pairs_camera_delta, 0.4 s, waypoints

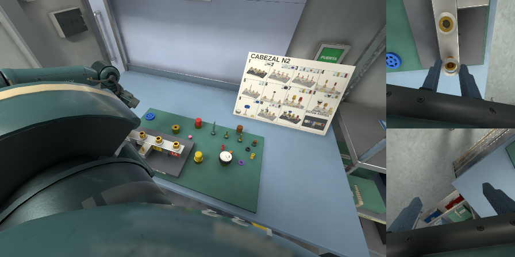R 386 172 157, 0 70 72, -68 -53 51, 110. L -260 -15 629, -2 70 71, -63 55 -55, 32. Base. Head 47 46. Camera 563, 0 -70 -72

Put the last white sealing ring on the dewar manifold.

R: position x=+0 y=+0 z=+0 | L: position x=-1 y=+3 z=+5 grip=-9 | base forward=+0 left=+0 turn_left=+0.0
